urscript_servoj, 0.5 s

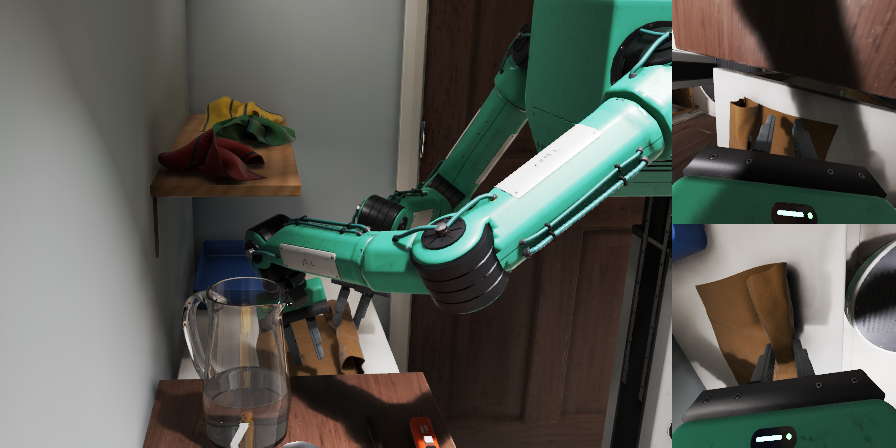R joints 23 23 -57 108 17 -93 -32, 479 -77 39, 28 -1 -96, -96 -1 -28, 27. L joints 56 17 -78 73 71 -90 -35, 560 59 43, -28 0 -96, 96 1 -28, 27. Torso joints 728. Base. Camera 639 1175 618, -10 -95 -30, -99 10 2
servoj([0.3999, 0.3981, -0.9899, 1.8932, 0.3034, -1.6163, -0.5527]) # right
rq_move(193) # right
servoj([0.9692, 0.2962, -1.3665, 1.2755, 1.2474, -1.5794, -0.6109]) # left
rq_move(193) # left
set_torso([0.728])
set_base([0.000, 0.000, 0.0000])

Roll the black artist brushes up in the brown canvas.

servoj([0.4751, 0.3240, -0.9050, 1.7275, 0.5910, -1.7837, -0.6432]) # right
rq_move(196) # right
servoj([0.9593, 0.3603, -1.3994, 1.4219, 1.0638, -1.4608, -0.5152]) # left
set_base([0.000, 0.000, -0.0002])
